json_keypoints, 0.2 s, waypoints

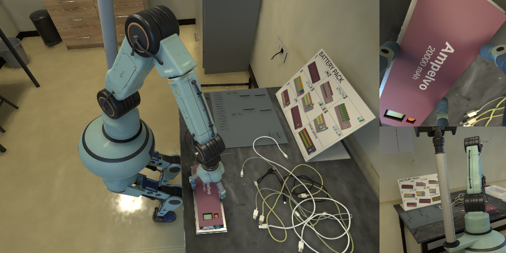R 282 -262 56, 5 2 -100, 100 0 5, 105, tips 0 -65 146, 51 29 147, -50 29 147. Base. Camera 213 -659 880, 1 64 -77, 100 -6 -5
{"arm": {"points": [275.2, -263.8, 175.6, 219.3, -262.0, 52.4, 344.3, -262.0, 59.2], "thumb": [0.0, -65.3, 146.4], "index": [50.9, 28.7, 147.2], "middle": [-50.4, 29.0, 146.9]}, "base": [0.0, 0.0, 0.000]}

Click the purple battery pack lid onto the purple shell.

{"arm": {"points": [282.4, -264.0, 172.7, 227.8, -262.4, 52.4, 338.1, -262.3, 52.9], "thumb": [0.0, -53.6, 147.4], "index": [47.5, 20.5, 147.2], "middle": [-45.8, 20.9, 146.9]}, "base": [0.0, 0.2, 0.000]}
